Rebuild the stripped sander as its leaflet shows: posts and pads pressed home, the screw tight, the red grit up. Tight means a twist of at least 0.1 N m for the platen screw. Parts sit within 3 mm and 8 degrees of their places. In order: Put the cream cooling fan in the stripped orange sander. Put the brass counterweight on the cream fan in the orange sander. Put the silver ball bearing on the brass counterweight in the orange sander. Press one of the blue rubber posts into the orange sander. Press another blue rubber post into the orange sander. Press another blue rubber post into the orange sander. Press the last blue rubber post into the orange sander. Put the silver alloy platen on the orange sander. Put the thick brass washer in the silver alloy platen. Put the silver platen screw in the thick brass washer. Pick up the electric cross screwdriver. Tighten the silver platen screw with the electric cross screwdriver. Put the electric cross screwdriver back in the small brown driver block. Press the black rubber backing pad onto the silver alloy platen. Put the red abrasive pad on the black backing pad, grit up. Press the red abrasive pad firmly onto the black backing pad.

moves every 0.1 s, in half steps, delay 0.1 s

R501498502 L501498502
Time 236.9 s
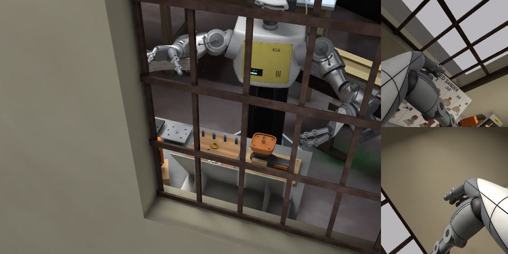C543 R464731585510504401408462489104t509490633i525612635m507613635r489613631e421787678 L580756532402507517515482597103t509510633i525388635m507387635r489387631e662820595

R501494502 L501496502
R501488502e501492496 L501488502e498490499
R501478502e501482498 L501478502e498480499
R503466503e501470498 L501466502e498468499
R503458503e501464496 L503458503e498460499
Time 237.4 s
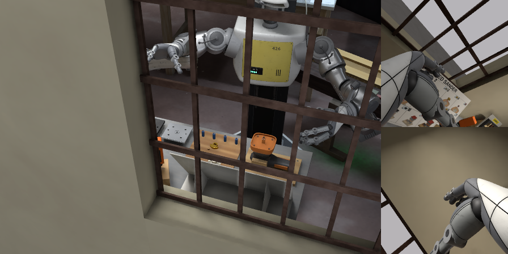C543 R464728585511504401408462489104t509490633i525612635m507613635r489613631e421785678 L580753532402507517515482597103t509510633i525388635m507387635r489387631e662818595

R501448502e501456496 L503448503e499452498
R501444502e502454494 L501446502e497450495
R501448502e502456494 L501450502e497454497
R501452502e501458496 L502452501e497454497
R501458502e501462498 L502456501e498458499
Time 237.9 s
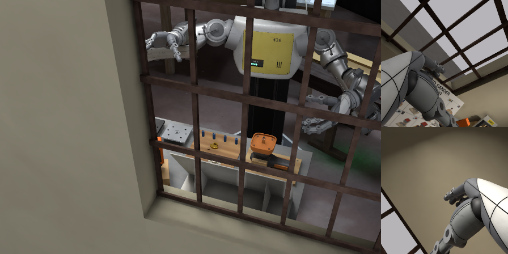C543 R464716585511504401408462489104t509490633i525612635m507613635r489613631e421773677 L580740532402507517515482597103t509510633i525388635m507387635r489387631e662806594

R501458502e501462498 L501456502e498458499
R501456502e501460498 L501456502e498458499
R501456502e501460498 L501456502e498458499
R501458502e501462498 L501458502e498460501
R501456502e501460498 L501456502e498458501
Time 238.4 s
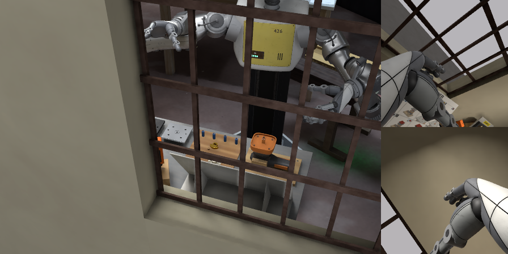C543 R464705585511504401408462489104t509490633i525612635m507613635r489613631e421762677 L580729532402507517515482597103t509510633i525388635m507387635r489387631e662795594

R503452503e501458496 L501454502e498456499
R503452503e501458496 L501452502e499456498
R501456502e501460496 L503456503e498458499
R501456502e501460498 L503458503e498458499
R501456502e501460496 L501456502e498458499
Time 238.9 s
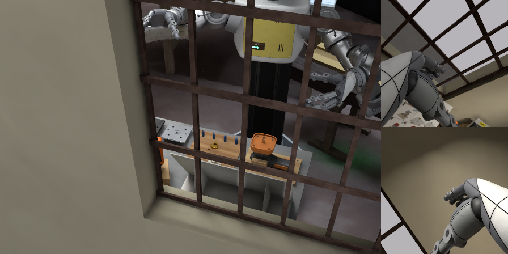C543 R464693585510504401408462489104t509490633i525612635m507613635r489613631e421751677 L580718532402507517515482597103t509510633i525388635m507387635r489387631e662784594

R501456502e501462496 L501456502e496458499
R501454502e501460496 L501454502e496456499
R501456502e501458498 L501456502e498456499
R503456503e501458498 L501456502e498456499
R503456505e501460498 L501456502e498458499
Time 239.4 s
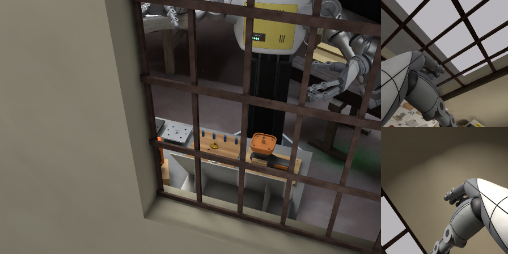C543 R464682584510504401408462489104t509490633i525612635m507613635r489613631e421739677 L580707532402507517515482597103t509510633i525388635m507387635r489387631e662773594

R501456504e501462496 L501458502e498460499
R501464502e501466498 L501464502e498464501
R501474502e500472500 L503472503e499472504
R501484502e500484500 L503484503e497482503
hold
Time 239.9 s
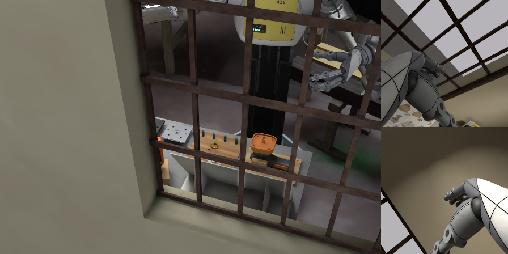C543 R464674585510504401408462489104t509490633i525612635m507613635r489613631e421730678 L580699532402507516515482597103t509510633i525388635m507387635r489387631e662763595

hold
hold
L501496502 B500501497
B500505486
B499510470
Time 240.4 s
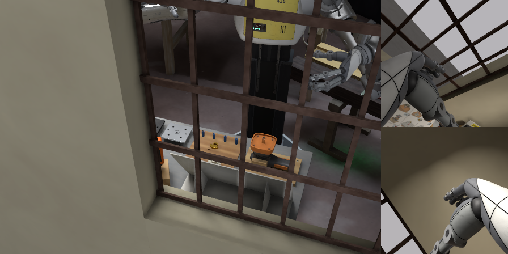C543 R464674585510504401408462489104t509490633i525612635m507613635r489613631e421729678 L580698532402507517515482597103t509510633i525388635m507387635r489387631e662763595

B499516453
R505496504 B499520441
B500523433
B500523429
B500523430
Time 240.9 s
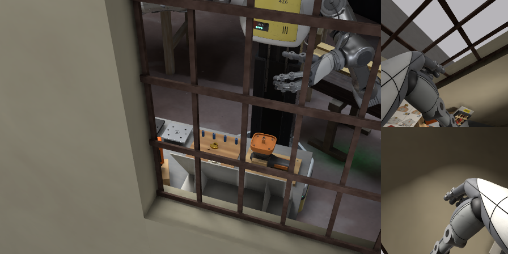C543 R451673607491504401408462507104t509490633i525612635m507613635r489613631e426729703 L554698533407507536534482592103t509510633i525388635m507387635r489387631e649762580

B499521437
B499518448
B500513462
B500507479
hold
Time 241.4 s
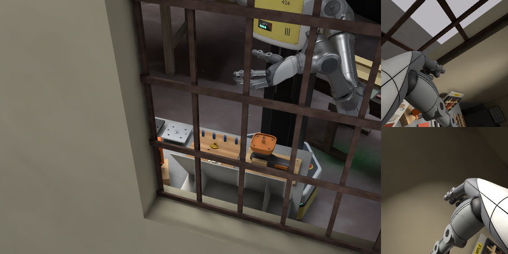C543 R443673630472504404411462524104t509490633i525612635m507613635r489613631e437729731 L531698538415507552551482584103t509510633i525388635m507387635r489387631e631762566

hold
hold
hold
hold
hold
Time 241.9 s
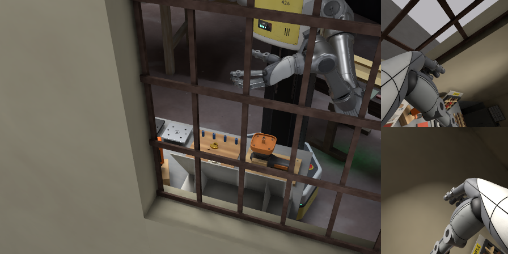C543 R443673631472504404411462525104t509490633i525612635m507613635r489613631e438729733 L530698538415507553551482584103t509510633i525388635m507387635r489387631e629762565

hold
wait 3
Ri499500500m500498500
Ri497500500m499479498r499489501
Ri494500500m498453484r499455493
Ri493500500m500442458r500437468
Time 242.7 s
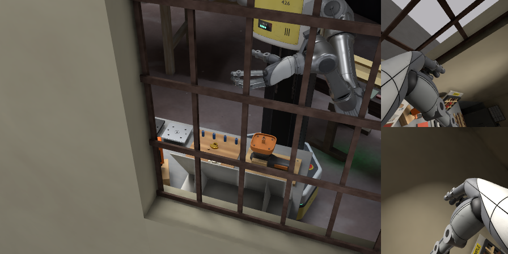C543 R443673630472504404411462524104t509490633i524612635m506607635r488611632e438729733 L530698538415507553551482584103t509510633i525388635m507387635r489387631e630762565

Rm501458454r501446444
Rm502482467r502475450
hold
Rm500499493r500500492
Rm500500495r500501497
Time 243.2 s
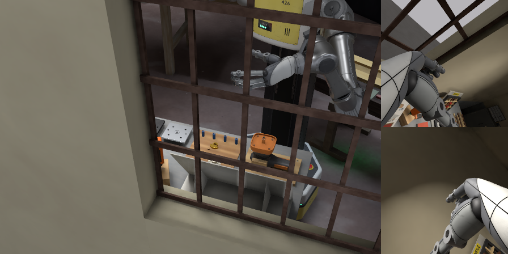C543 R443673630472504404411462525073t509490633i517611635m506547586r489543576e438729733 L530698538415507553551482584103t509510633i525388635m507387635r489387631e630762565

R500502500502500501500
R494512492509500499500
R484532478520500498500e499512489
R471556464533498495500e500514487
R461584450546494493500e500520485
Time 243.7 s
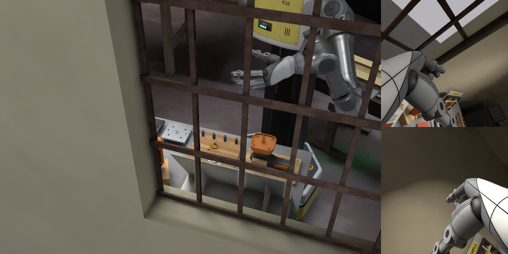C543 R441677628472510405411461522073t509490633i517610635m507547580r489544571e438729732 L530698538415507553551482584103t509510633i525388635m507387635r489387631e630762565

R455612442557490490500e501524484
R456638438567484487500e501528477
R462660440573474487500e502530480
R475678444576464484500e503534478
R489690453575452481500e504534474
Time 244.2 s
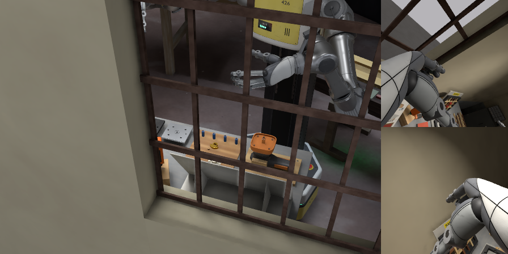C543 R431705615482553417407463496073t509490633i517610635m507547580r489544571e438736729 L530698538415507553551482584103t509510633i525388635m507387635r489387631e630763565

R507694464570442477500e505538476
R527690475560434476500e507540471
R543678484548430473500e509542471
R557664490535428469500
R566646495519428466500
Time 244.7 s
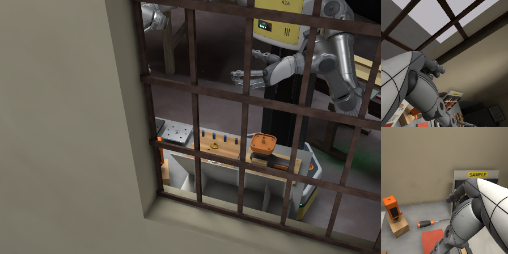C543 R435760606529591470425502434073t509490633i517610635m507547580r489544571e440745723 L530698538415507553551482584103t509510633i525388635m507387635r489387631e630762565

R570624498504432466500e512540474
R567602500494440467500e511538476
R563582499487450469500e512534474
R560566495480458471500e513534477
R552550495477468474500e512528481
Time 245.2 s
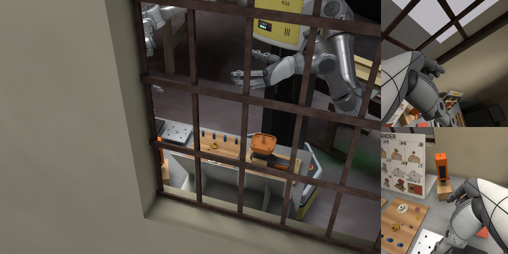C543 R453790606562579500476519405073t509490633i517610635m507547580r489544571e443755718 L530698538415507553551482584103t509510633i525388635m507387635r489387631e630762565

R542540494475476478500e510526480
R531528493479484481500e510522482
R525520495481490486500e507518483
R516512496486494491500e505512489
R509504499493498496500
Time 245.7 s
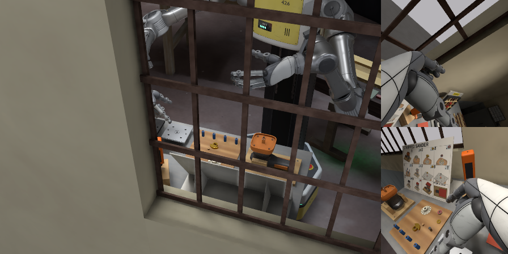C543 R463800605575566501498503400073t509490633i517610635m507547580r489544571e445761715 L530698538415507553551482584103t509510633i525388635m507387635r489387631e630762565

hold
R504498501
hold
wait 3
R503496503
hold
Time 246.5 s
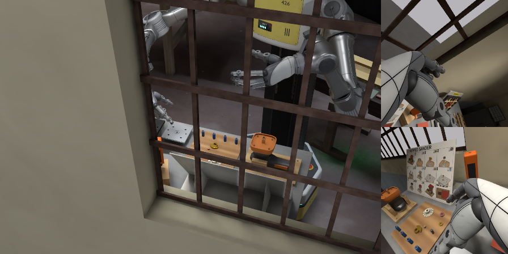C543 R464800604577564500499500400073t509490633i517610635m507547580r489544571e446761715 L530698538415507553551482584103t509510633i525388635m507387635r489387631e630762565

hold
hold
R518504489500498508500t501504501i500498501 L524516503497500497500t500498501i500502501m500502500r500502500
R535512475499498518500t501508501i499494501 L546534506494500494500t501494501i500506501m500506500r500506500
R554520460499498529500t502510500i500491500 L572554505490500493500t501491500i500509500m500509500r500509500
R565524453498498535500t502510500i500490500 L586562507488502490500t502490500i500508499m500511500r500510500
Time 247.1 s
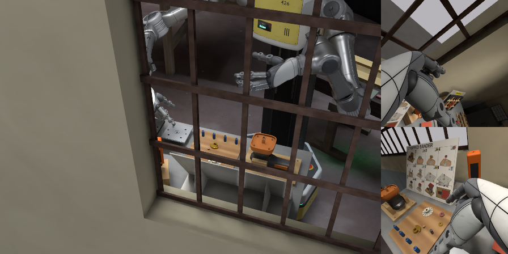C543 R467802602573569500500500400067t509494634i517608636m507547580r489544571e446761714 L534702538415510552550483585100t509507634i525391636m506390635r489389631e634764566

R570526448497496537500t502510500i500490499 L592568507486502490500t502490500m500511500r500511500
R570526448497496537500t502510497i500490496 L589568509486502490500t502490500i500505499m500511500r500511500
R568528448496498539500t503511493i500490493 L589570509487504488500t502490500i500507500m500511500r500511500
R568528448496498539500t503510490i500490490 L589570509487504488500t502489500i500510500m500511500r500511500
R570528448496498539500t502510491i500491492 L589570511487502488500t502489500i500511500m500511500r500511500e569528546
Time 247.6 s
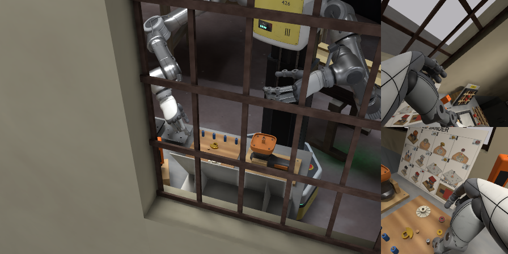C543 R483810589548588501504499400041t512511631i517590632m507547580r489544571e448763702 L556720540417524551549488586070t512491634i525403635m506407635r489407631e656773575

R570530448496498539500t502510495i500490495 L589570511487502488500t502490500i500511500m500511500r500511500
R570530448496498539500t500501501i500498500m500500499 L587570510487502488500t501491500i500511500m500511500r500511500
R570532448496498539500t500510499i501489496m500500497r500500498 L587570510485504487500t501491500i500511500m500507500r500510500
R567540452497498537500t499495501i500498500m501500500r500499500 L587570510485504487500t501492500i500511500m500505500r500505500
R559546458498498533500t500499498m500500501 L587570510487502488500t500499500i500501500m500502500r500503500
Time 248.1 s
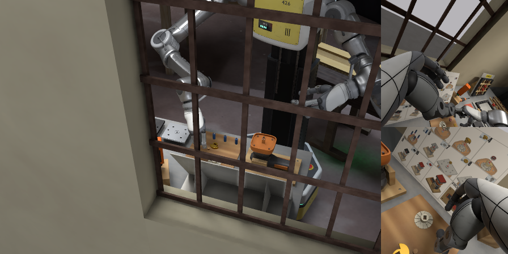C543 R500818575517599499507498400024t515522624i517578624m507547579r489544571e458771685 L579739542421538548549493587037t514476634i525420635m506424635r489424631e674780589

R535550473497498522500t500497499r500500501 L584572511487502488500t501486496i499508498m500507498e546524562
R514546490t501502499 L580576512487502488500t500500501i500502500m500502500
R502532501499500504500t501504500 L569584515488502490500t500498500i500502500m500501500
Rt501509498i502491497m500500498r500500499 L554592516488502490500t500489497i500507499m500504499
R499500504t500502500i500500499m500500501r501500500 L534600519490502491500t500501500i500499500m500499500
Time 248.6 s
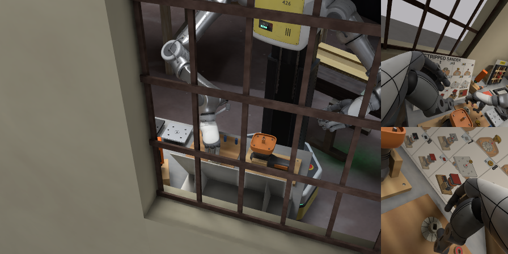C543 R507830569501600498509498400023t515523622i517576624m507547580r489544571e468778676 L600759545426551544549498587025t515469634i524428635m506429635r489427631e686787607

Ri500502500m500500501 L512606521492502491500t499504501i500499501
Rm500500501r500500501 L487608521m500497501e480544552
L468606522e467548546
L458600522e462544543
L456592522e464538537
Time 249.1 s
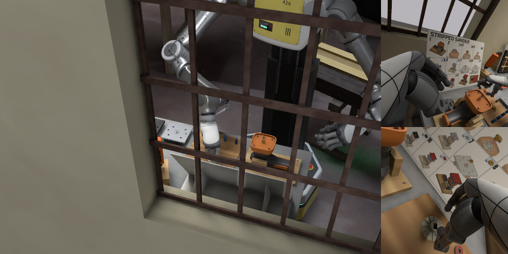C543 R507830569500600498509498400021t515525622i517576623m507547580r489543571e469778676 L602787549429557542550500586026t515470634i524428636m506428635r489427631e685797622

L463576518e468530530
L473556515
L484528510
L494508505498500499500
hold
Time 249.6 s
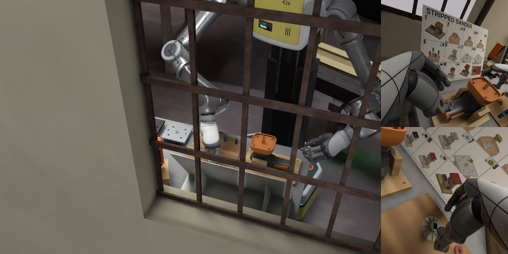C543 R507830569500600498509498400021t515525622i517577623m507547580r489544572e469778676 L594804552429557542550500586026t515471634i524428636m506428635r489427631e678804630

hold
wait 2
L499496504
R497498503 L498494506
hold
hold
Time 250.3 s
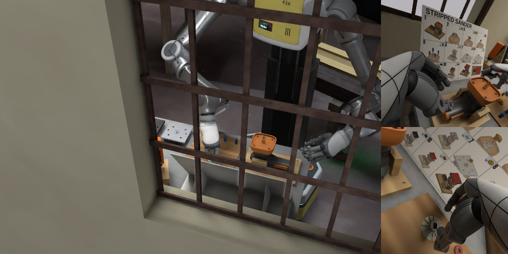C543 R507830569500600498509498400021t515525622i517577623m507547580r489544572e469778676 L593804553429557541550500586026t515471634i524428636m506428635r489427631e678804630

hold
R501522504
R500542506498502499500
R500546508
R499534504e510512503
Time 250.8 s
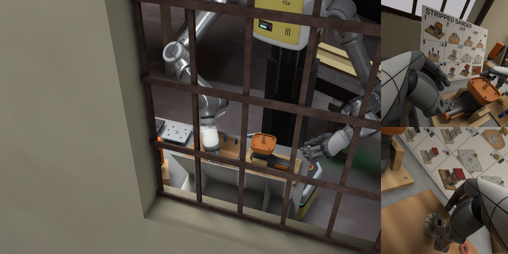C543 R507836570501600498508498400021t515525622i517577623m507547580r489544572e470780677 L593804553429557541550500586026t515471634i524428636m506428635r489427631e678804630

R499520504
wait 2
Rt500502500i500499500
Rt501505500i500495500
R499500502
Rt501504500i501495500
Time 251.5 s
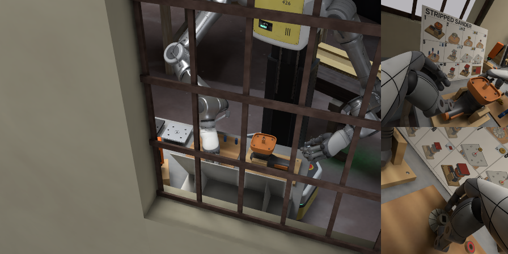C543 R507839570501600497508497400018t516527622i517575623m507547580r489544572e471782678 L593804553429557541550500586026t515471634i524428636m506428635r489427631e678804630

Rt501504500i501496500
Rt501504500i501496500
Rt501504501i500496501
Rt500499501i500496501
Ri500496500
